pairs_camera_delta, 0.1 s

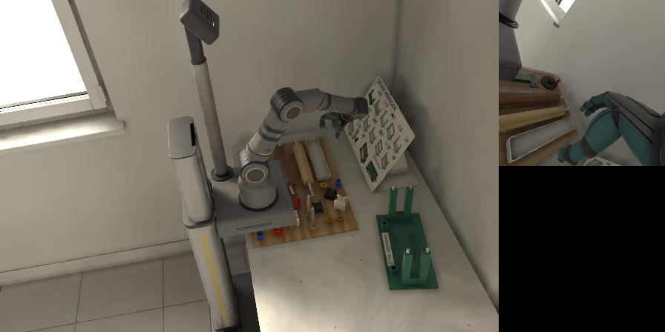R 312 -136 2028, 2 66 76, -63 -58 52, 68, tips 13 -1 104, 18 79 105, 3 80 105. Base. Camera 2283, -12 -73 -67

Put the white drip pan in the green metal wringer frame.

position x=-15 y=+6 z=+83 rotation rx=-1.4 ry=-19.1 rz=-15.5 grip=-1 thumb thumb_x=+0 thumb_y=+0 thumb_z=+0 index index_x=+0 index_y=+0 index_z=+0 middle middle_x=+0 middle_y=+0 middle_z=+0 | base forward=+0 left=+0 turn_left=+0.0
